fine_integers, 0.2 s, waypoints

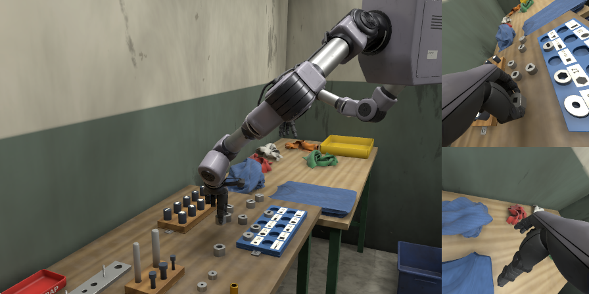R 623 -92 207, -13 -1 -99, 97 -19 -12, 96, tips 15 -12 123, 26 105 124, 5 106 125, -16 106 122, -40 102 103. L 269 519 69, -1 1 -100, -79 61 1, 29, tips 15 -24 124, 22 -68 125, 5 -68 125, -12 -43 56, -28 -40 51. Base. Camera -702 1149 585, 82 -53 -24, -54 -84 0
62272,-9172,20677,-23627,-19494,1609,9600,1501,-1206,12306,2592,10543,12444,500,10634,12532,-1610,10619,12174,-3972,10203,10318,26923,51902,6866,13903,-28126,-187,2852,1523,-2438,12399,2232,-6762,12499,500,-6818,12543,-1176,-4274,5577,-2772,-4006,5113,0,0,0

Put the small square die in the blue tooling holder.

62272,-9201,20678,-23642,-19502,1605,9600,1499,-1201,12307,2591,10539,12445,500,10631,12533,-1610,10615,12175,-3972,10200,10320,25552,44959,6918,14912,-27632,-74,1371,1716,-4528,11799,2137,-5957,12274,500,-5708,12099,-1161,-4277,5577,-2739,-3968,5126,6,1,-1
